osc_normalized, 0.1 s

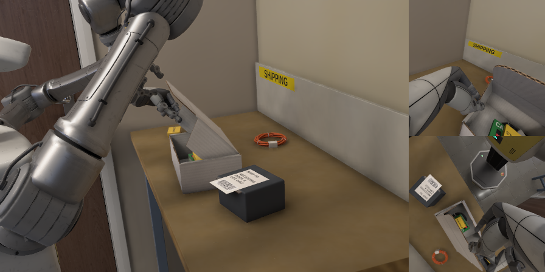R 495 109 280, 85 3 -53, -53 0 -85, 15, tips 15 28 134, 16 73 136, 7 47 80, -11 44 71. L 622 217 139, 35 -65 -67, -88 -47 -1, 0, tips 16 -37 136, 18 -57 136, 7 -47 74, -11 -44 66. Base. Camera -45 -881 506, 53 78 -32, 81 -59 -9

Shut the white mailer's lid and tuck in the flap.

[0.038, 0.036, 0.004, 0.069, 0.001, -0.067, 0.71, 0.000, 0.000, 0.000, 0.000, 0.000, 0.000, 0.000, 0.000, 0.000, 0.000, 0.000, 0.000, 0.000, 0.000, 0.000, 0.000, 0.000, 0.000, 1.00, 0.000, 0.000, 0.000, 0.000, 0.000, 0.000, 0.000, 0.000, 0.000, 0.000, 0.000, 0.000, 0.000, 0.000, 0.000]
